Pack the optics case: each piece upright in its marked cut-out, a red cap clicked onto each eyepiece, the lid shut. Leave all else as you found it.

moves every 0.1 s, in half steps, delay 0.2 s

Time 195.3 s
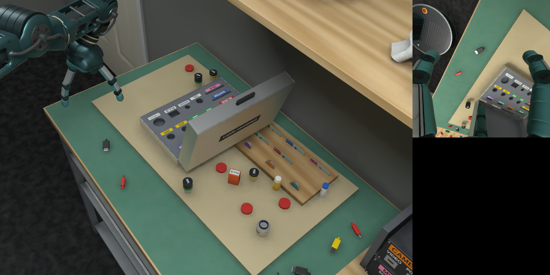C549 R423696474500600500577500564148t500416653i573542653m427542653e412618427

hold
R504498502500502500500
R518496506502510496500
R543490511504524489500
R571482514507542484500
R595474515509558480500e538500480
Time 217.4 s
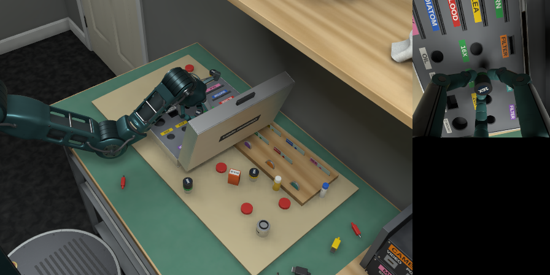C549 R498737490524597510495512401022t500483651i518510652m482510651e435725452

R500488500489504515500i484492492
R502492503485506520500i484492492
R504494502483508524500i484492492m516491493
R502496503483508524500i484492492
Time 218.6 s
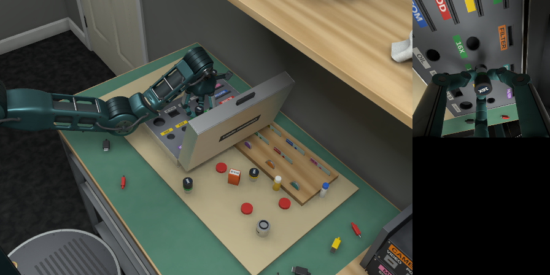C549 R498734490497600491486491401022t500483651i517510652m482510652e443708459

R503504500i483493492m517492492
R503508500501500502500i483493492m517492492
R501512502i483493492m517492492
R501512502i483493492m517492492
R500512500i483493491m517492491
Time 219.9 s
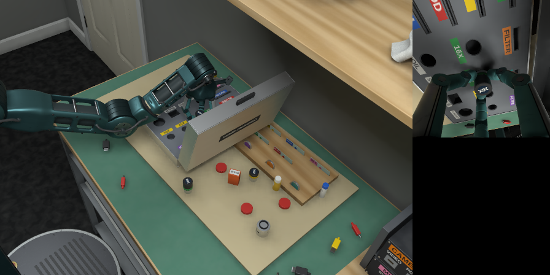C549 R498739490497600491486491401022t500482651i518510652m482510652e442710458

Rt500502499i495498498m505498498
Rt500499500i501500500m499500500
Rt500499500
Rt500498500i501501500m499501500
Rt500498500i502501500m498501500
Rt500493500i505503500m495503500
Rt500490500i508504500m493504500
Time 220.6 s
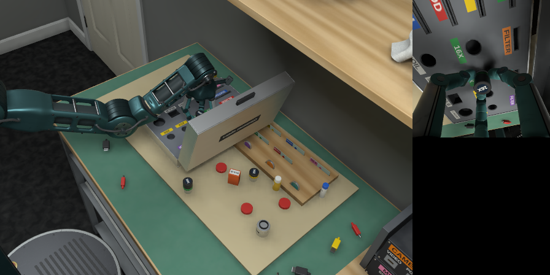C549 R498739490497600491486491401028t500480652i520511652m480512652e442710458

Ri506503500m495503500
Rt500495500
hold
hold
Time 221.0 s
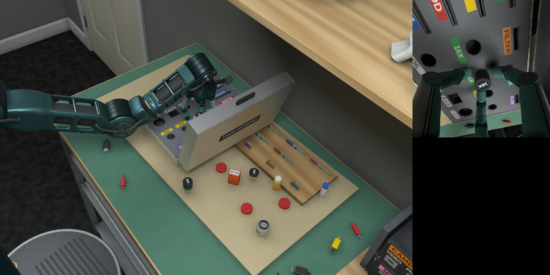C549 R498739490497600491486491401045t500469652i527515652m473515652e442710458

R500496500
R500480500
R498464501
R500458510502498499500
R503460522504498495500
R509470547507496490500
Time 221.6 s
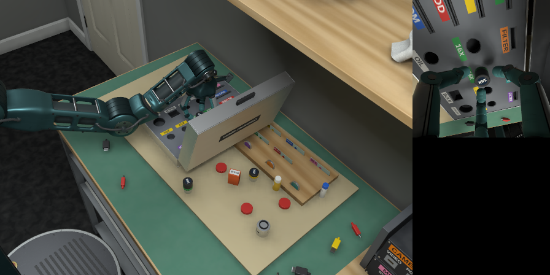C549 R498734491497600492486491401045t500469652i527515652m473515652e444707459

R513484574510494486500
R516492599512494482500
R518498615514494478500
R520500621514494475500
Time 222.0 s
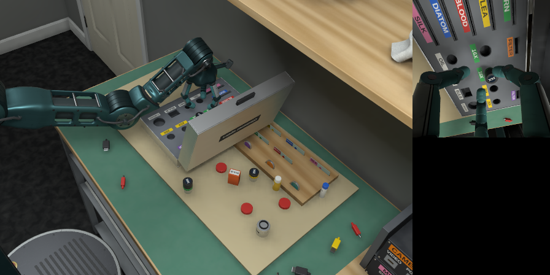C549 R501729502505600497489497401045t500469652i527515652m473515652e443703465

R521502623516494474500
R520502621516496474500
R519506619516496474500
R517508610516498474500
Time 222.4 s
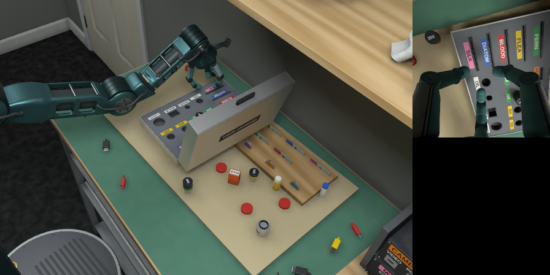C549 R505729527521598507494509401045t500469652i527515652m473515652e439699475

R514514596515498477500
R512522568512498482500
R508530539509500489500
R506522515
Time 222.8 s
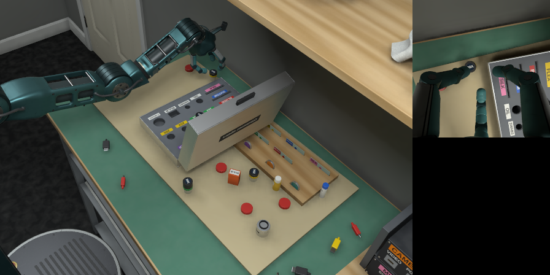C549 R509731548536592517498519402045t500469652i527515652m473515652e436695483

hold
hold
hold
R498504501
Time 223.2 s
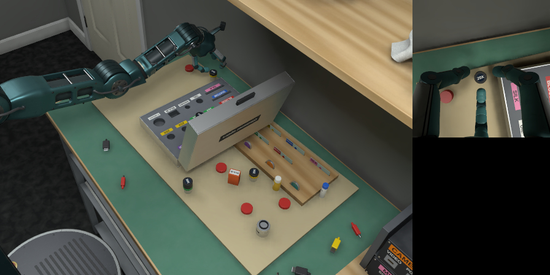C549 R510735552539590519498522402045t500469652i527515652m473515652e435696483

R497510502
R498518501499498498500
R500522500
R500524500500500500500
R500524500
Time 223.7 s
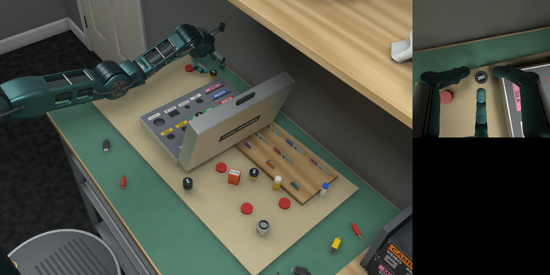C549 R509737552540590519499521402045t500469652i527515652m473515652e435697483

R500524500
R500524500
R500518500
R500510500
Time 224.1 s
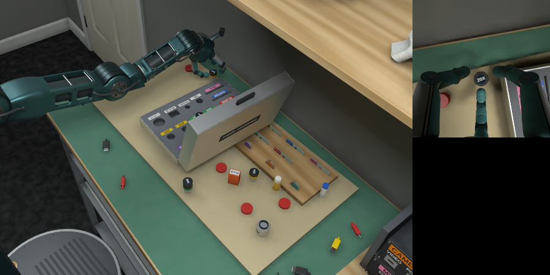C549 R509742552539590519499522402045t500469652i527515652m473515652e434698483

hold
hold
R500500500t500504500i496498500m504498500
hold
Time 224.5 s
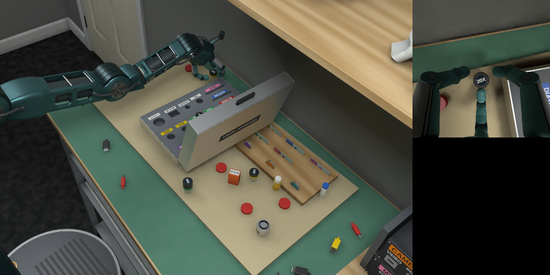C549 R509744552539590519499522402045t500469652i527515652m473515652e434698483

Rm504498500
Rt500503500i496498500m504498500
Rt500503500m504498500
Rt500503500i496498500m504498500
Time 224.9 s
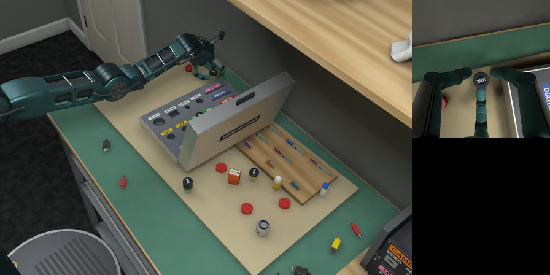C549 R509744552539590519499522402036t500473652i523513652m478513652e434698483

Rt500503500i496498500m504498500
Rt500503500i496498500m504498500
Rt500504500i496498500m504498500
Rt500502499i497498498m504498498
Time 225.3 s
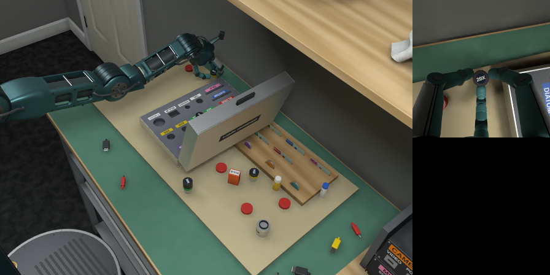C549 R509744552539590519499522402028t500477652i519511652m481511653e434698483

Rt500506497i491495495m510494495
Rt500511495i485491492m515491491
R500492500500498500500t500512495i485491492m515491492
R500476497502496499500
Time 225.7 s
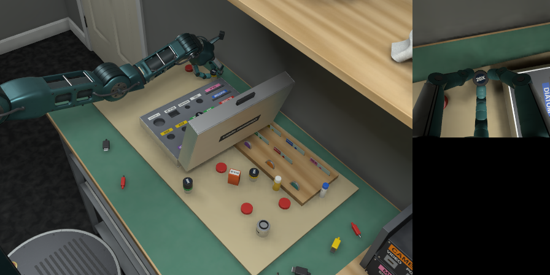C549 R509744552539590519499522402024t500478652i518510652m483510652e434698483

R501464492506486498500i486492493m513492493
R499462481508472497500
R497460461510460497500
R490456434512454496500
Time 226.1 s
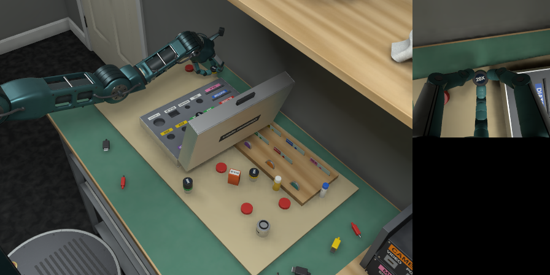C549 R509738551538589526509525403023t500478652i517510651m484509651e436700480

R482456410509462499500
R471466393499478506500
R462476387490496510500
R455484385486506512500
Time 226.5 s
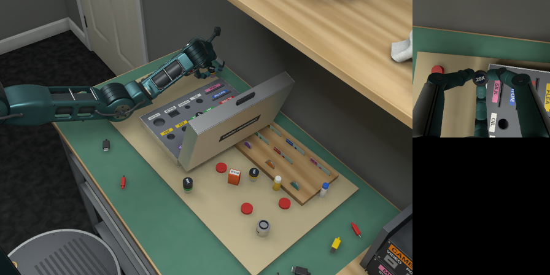C549 R506730535531587539533529410023t500478652i517510651m484509651e439709468

R450490386486512512500
R450492386486514512500
R452494384488514511500i487491493
R455496385489514508500i487491493m512492493
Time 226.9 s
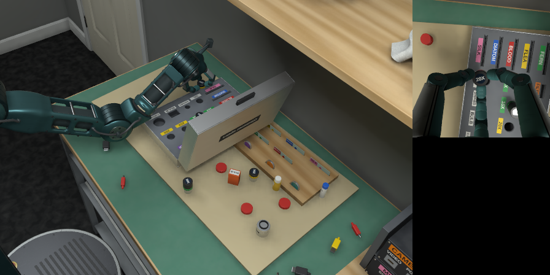C549 R496727511527591530525524406023t500478652i517510651m484509651e436719458

R463504389491512504500i487491493m512492493
R471510398492510503500i487491493m512492493
R482520420492508503500i487491493m512492493
R490528448494508502500t500512495i487491493m512492493
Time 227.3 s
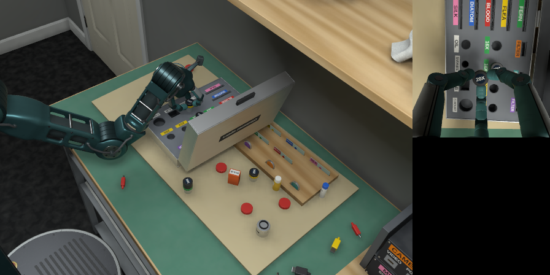C549 R488727489527594523517519403023t500478652i517510651m484509651e434726448

R496526473i487490493m512492494
R499514488i487490493m512491494
Ri487490493m512491494
Ri488490493m512491493
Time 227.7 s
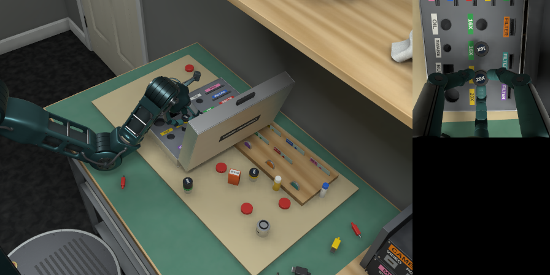C549 R487732481527594519514516402023t500478652i517510651m484509652e431730444

Ri488490493m512491493
R500502500i488490493m512491493
R499506498i488490493m512491493
R499508498i488490493m512491493
R498508497i488490493m512491493
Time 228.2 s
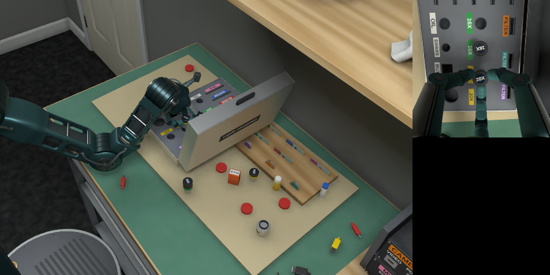C549 R487732481526594519514516402023t500478652i517510651m484509652e431730444

R499510498i488490493m512491493
R499510498i488490493m512491493
R500512500i488490493m512491493
R500512500i488490493m512491493
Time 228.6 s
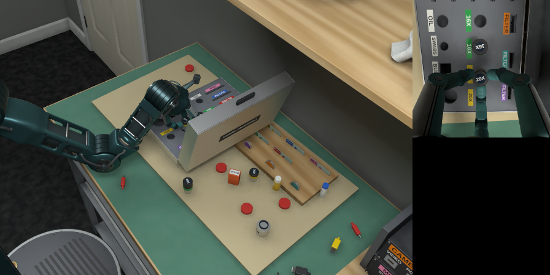C549 R487734480527594519514516402023t500478652i517510651m484509652e430731444

R500514500i488489493m512491493
R500516500i488489493m511491493
R500512500i488489493m511491493
Ri488489493m511491493
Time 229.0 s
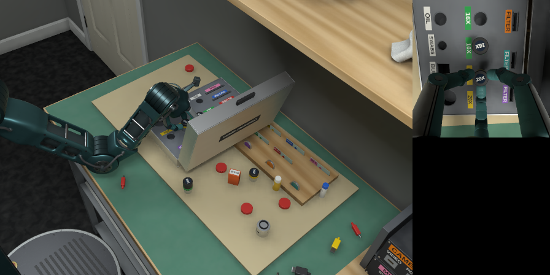C549 R487737480527594519514516402023t500478652i517510651m484509651e429733444

Ri489489493m511491493
Rt500512494i489489493m511491493
Ri489489493m511491493
Rt500506497i494494497m506495497
Rt500500501i499500500m500500501
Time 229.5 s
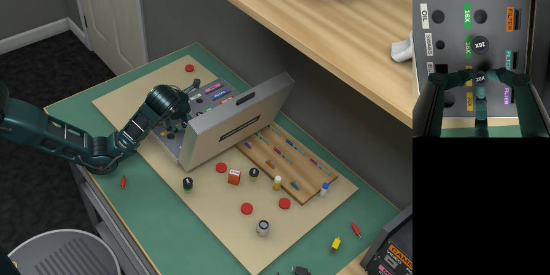C549 R486738480526594519514516402023t500478651i517510651m484509651e428733444

Rt500499500i501500500m499500500
Rt500499500i501501500m499501500
Rt500498499i502501499m498501499
Rt500497500i503502500m497502500
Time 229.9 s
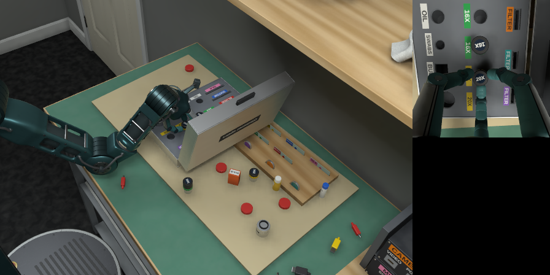C549 R486738480526594519514516402027t500476652i518511652m483510652e428733444

Ri504502500m496502500
Ri504502501m496503501
Rt500499501
Rt500499501i502501501m497502501
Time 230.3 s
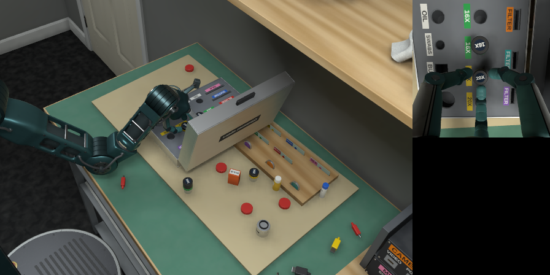C549 R487738480527594519514516402034t500474652i522512652m479512652e428733444

Rt500499500m498501500
R500498500t500499500
R500494500
R500486500
R500480500
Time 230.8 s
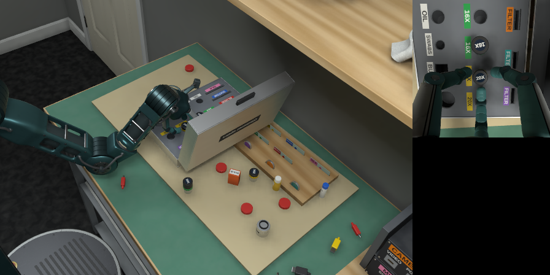C549 R487738480527594519514516402039t500472652i524514653m476514652e428733444

R500476500
R500482500
R500490500
hold
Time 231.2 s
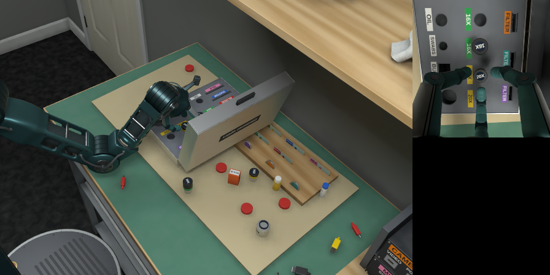C549 R487734480527594519514516402039t500472652i524514653m476514652e431731444

hold
hold
R496496522504502502500t500501500i499499500m501500500
R495490548506506505500t500505499i494497498m505497498
R496488577509510506500t500502500i498499500m502499500
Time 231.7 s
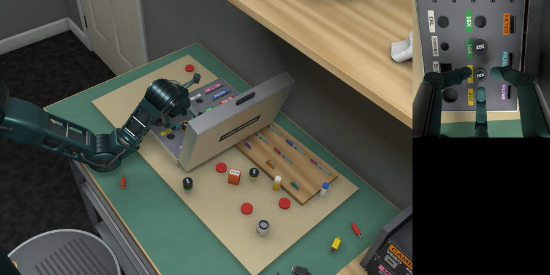C549 R487733481526594519514516402039t500472652i524514653m476514652e431731445

R500492596512512506500t500502499i497498499m503498499
R503498611513514508500t500507498i491495497m508495497
R506502619515516507500t500501500i499499500m501500500
R508504625516516506500t500504499i495497498m505497499
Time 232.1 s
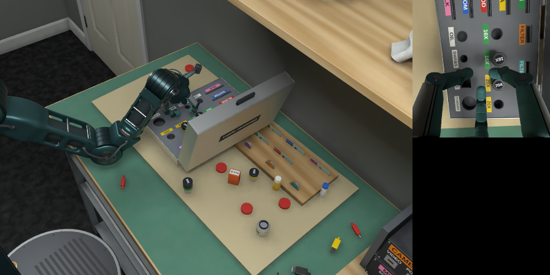C549 R486731497523594524506524403031t500476652i520511652m479512651e430729454

R508506625516516506500t500497501i505503502m496502502
R508508625517516507500t500497501
R509510623517516507500
R511512625516516506500m498501501
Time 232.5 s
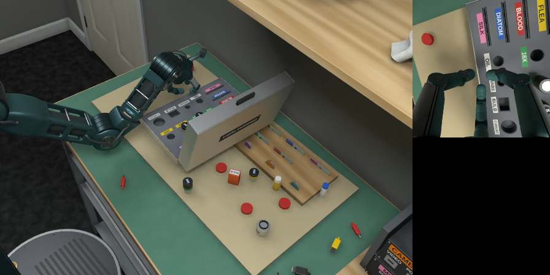C549 R487732523521593531493533406026t500478651i518510651m482511651e428725465

R511512625516516506500
R508514625519518506500
R508516622519518506500
R507520610519518506500
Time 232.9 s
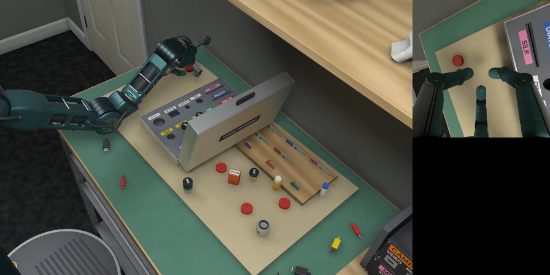C549 R489734548520590539481543412032t500476652i521512652m479512652e427719476

R506524594516516506500
R504532564512512504500
R504532537508508501500
R502522513506504501500
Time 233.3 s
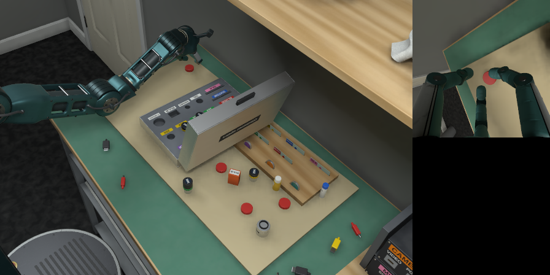C549 R490739570520586547469551420032t500476652i521512652m479512652e426710485

R502508503503502500500
hold
hold
R502504499
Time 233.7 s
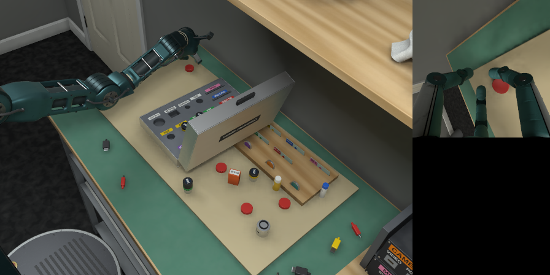C549 R490743573521585548466553422032t500476652i521512652m479512652e425710486

R502508496
R502512496
R502512496
R502514499
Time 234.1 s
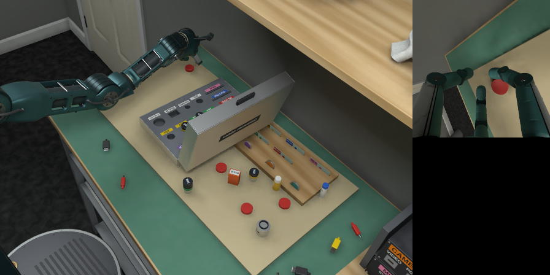C549 R491744573521585548466553422032t500476652i521512652m479512652e425710485

R502514499
R500512500
R499508498
R495506493
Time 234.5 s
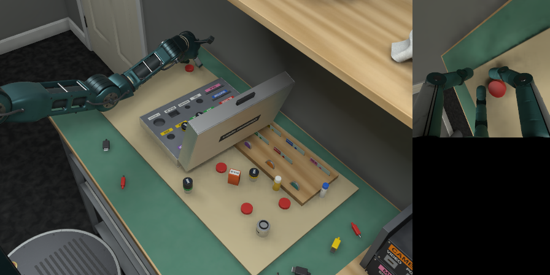C549 R491746573521585549466553422032t500476652i521512652m479512652e425711485

R492502486
R489500474496500501500
R484498464492500503500
R483500458489500505500
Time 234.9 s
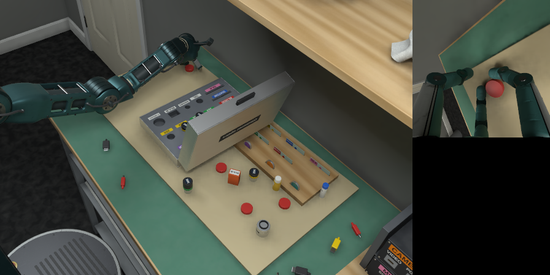C549 R490748571521585548466553422032t500476652i521512652m479512652e424715483

R481502457489500505500
R481500457489500505500
R481502457489500505500
R481500457489500505500
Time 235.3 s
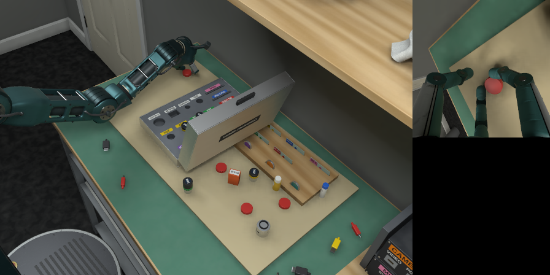C549 R486748562519589542465546419032t500476652i521512652m479512652e422721479

R481500457487500506500
R481500460487500506500
R482500461489500505500
R490500475
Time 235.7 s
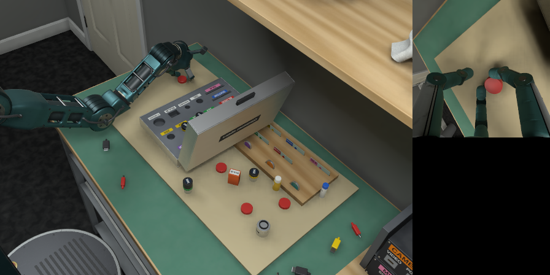C549 R483748553515592535463538415032t500476652i521512652m479512652e421725477

R496500491
R500500500
hold
R500498500t500497500i503502500m497502500
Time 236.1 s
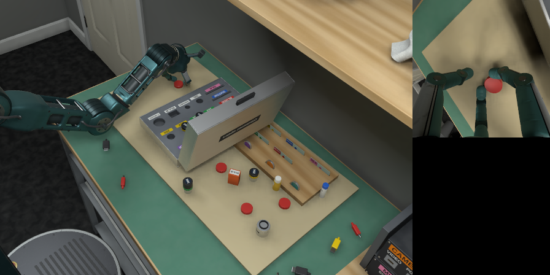C549 R480748548514594532462535414032t500476652i521512652m479512652e420726475

R502482503t500493500i507504500m494503500
R503468505496500501500
R500470500485500506500i504502500
R493484490474500511500
R490490480464500516500
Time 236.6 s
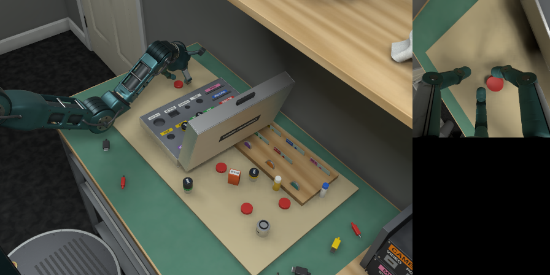C549 R481744549513595530462532413044t500469652i526515652m474515653e422722478

R490494475461500518500
R492502481469500515500
R494514487481500508500
R497514495491500504500
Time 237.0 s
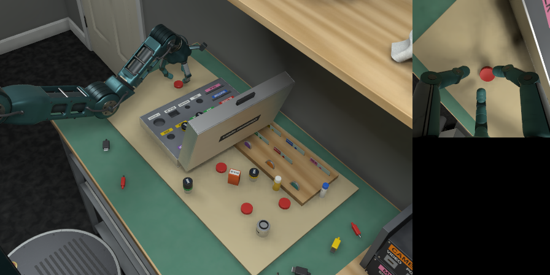C549 R479742544502600506460506409046t500469652i527516652m473515653e426711484

hold
hold
hold
R502504499500498497500
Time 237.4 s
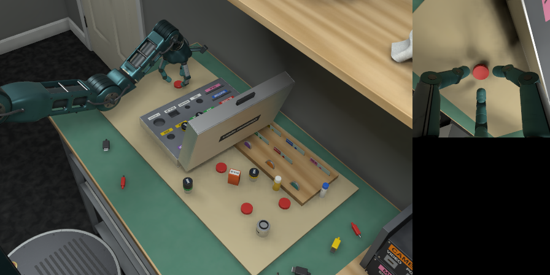C549 R478744543499600500460500408046t500469652i527516652m473515653e426710485

R503510500
R503518500
R501522502
R500522500
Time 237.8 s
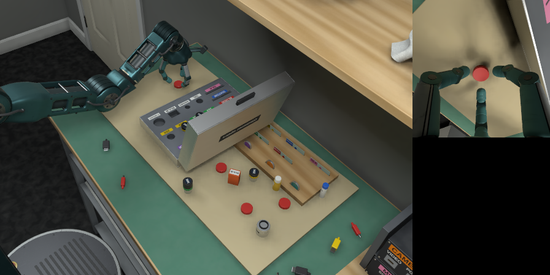C549 R479746543501600500461500408046t500469652i527516652m473515653e426711485

R500516500
hold
R500502500
hold
